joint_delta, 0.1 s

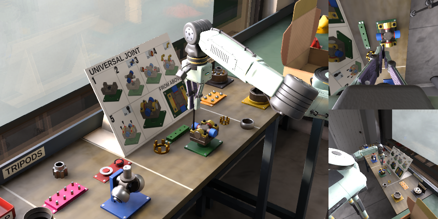R joints -69 115 71 104 -119 -100 81, 657 75 173, 0 0 -100, -83 55 0, 4. Torso joints 619. Base. Camera 498 1368 876, 17 -86 -49, -98 -20 0

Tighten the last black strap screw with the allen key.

R501510507495495506220496 T499 B500500500
